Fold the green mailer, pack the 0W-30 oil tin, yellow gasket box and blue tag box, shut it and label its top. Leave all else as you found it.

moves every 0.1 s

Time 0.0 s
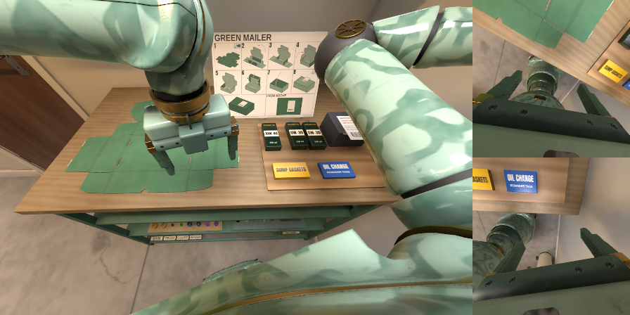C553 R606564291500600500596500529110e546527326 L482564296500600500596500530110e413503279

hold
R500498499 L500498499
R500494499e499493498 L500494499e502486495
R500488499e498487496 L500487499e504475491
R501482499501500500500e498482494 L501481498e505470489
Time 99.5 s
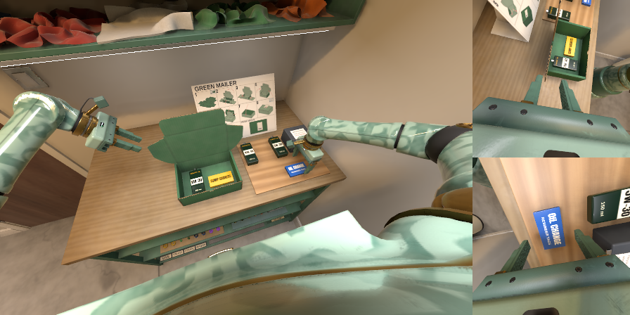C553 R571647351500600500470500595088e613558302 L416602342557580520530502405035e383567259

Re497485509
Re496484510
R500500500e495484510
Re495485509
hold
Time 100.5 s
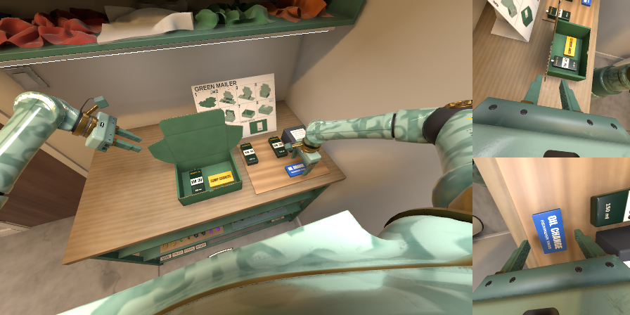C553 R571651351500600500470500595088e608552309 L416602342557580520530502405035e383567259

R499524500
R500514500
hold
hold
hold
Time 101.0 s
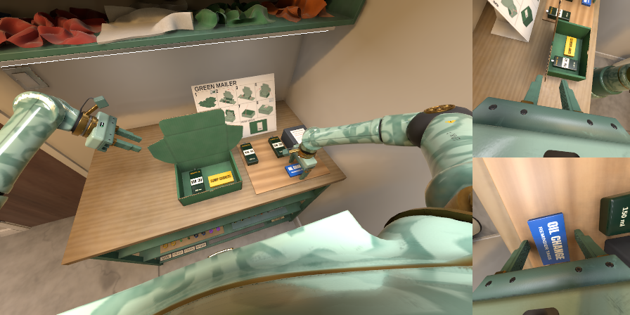C553 R570660351500600500470500595088e605555310 L416602342557580520530502405035e383567259

hold
R500500500500500500460
R500500500500500500460
R500500499500500500460
R500500499500500500490
R500500499500500500490
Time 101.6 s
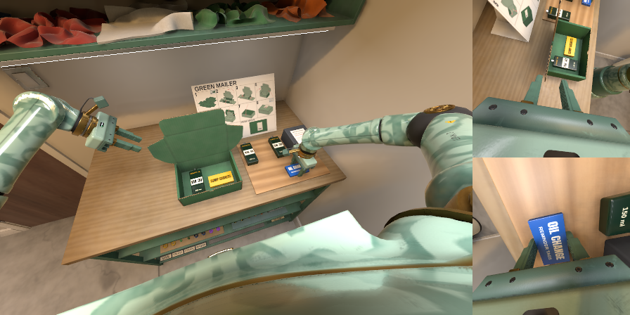C553 R570660351500600500470500595056e605555310 L416602342557580520530502405035e383567259

R500500500500500500490
hold
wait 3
R499476499
R495453498
R484447496
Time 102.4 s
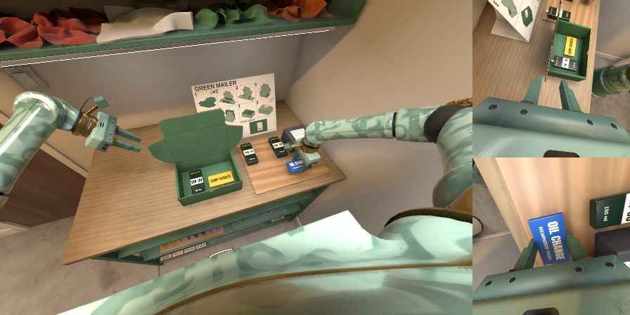C553 R569648350500600500470500595055e609551308 L416602342557580519530502405035e383567259

R472453494
R458468495
R448483498e475495522
R443492500e465499527
R442497500e461502526
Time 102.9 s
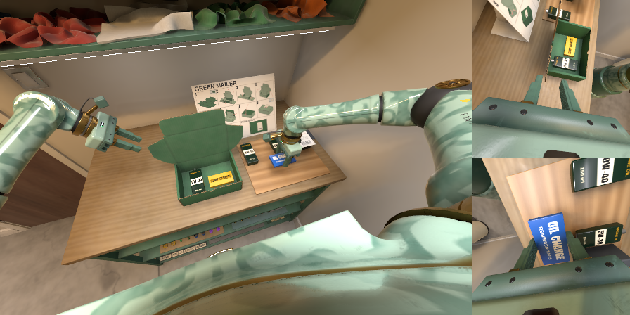C553 R544636349501600499470501595055e601546315 L416602342557580519530502405035e383567259

R442499500e459504523
R443499499e458504520
R442499497e455504518
R443499495
R443499491
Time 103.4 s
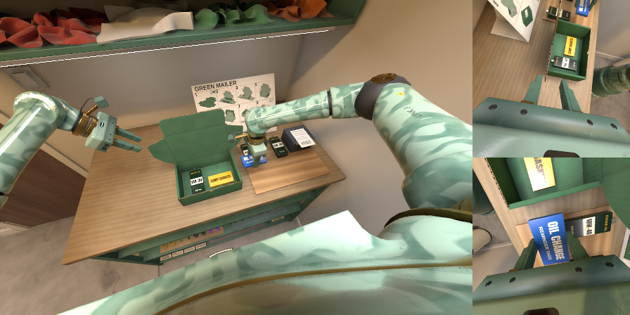C553 R514636347501600499470501595055e578548326 L416602342557580519530502405035e383567259

R444499487501501501500
R445499484
R447500483
R452504485
R460508488
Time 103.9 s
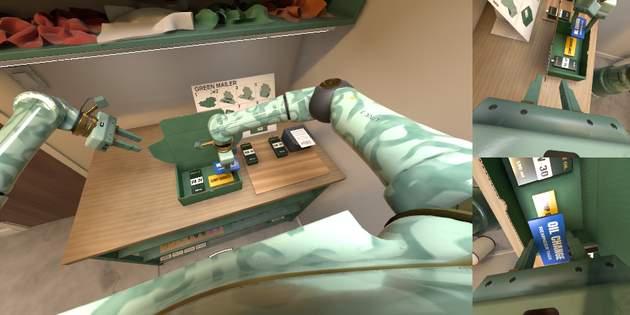C553 R486637340500600500471500596055e553551328 L416602342557580520530502405035e383567259

R475507492
R487504495
R496501498
hold
hold
R500499500
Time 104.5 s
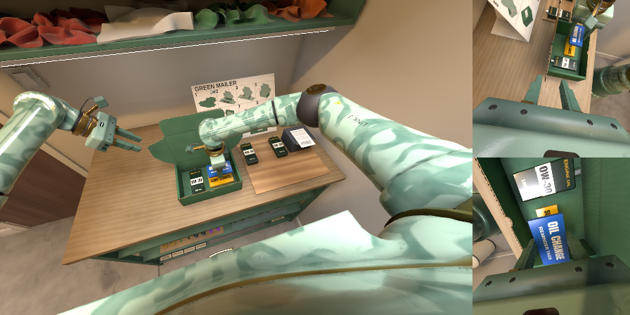C553 R481639338500600500471500596055e546554327 L416602342557580520530502405035e383567259

R500501500
R500513500
R501527499e493515495
R501533499500500500500
R500532500
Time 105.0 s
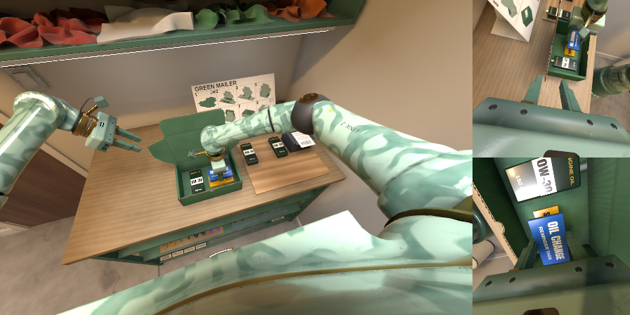C553 R481649338500600499471501596055e544559325 L416602342557580520530502405035e383567259

R500525500
R500518500
R501509500
R501503499
hold
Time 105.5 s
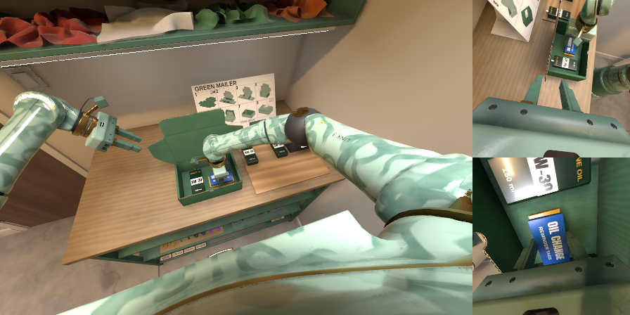C553 R481657338500600500471500596055e542565323 L416602342557580520530502405035e383567259

hold
R500499500500500500516 L510491505503500487500
R500496500 L520483511507500474500
R500479500 L525480514509500469500
R500460500 L526480514509500469500
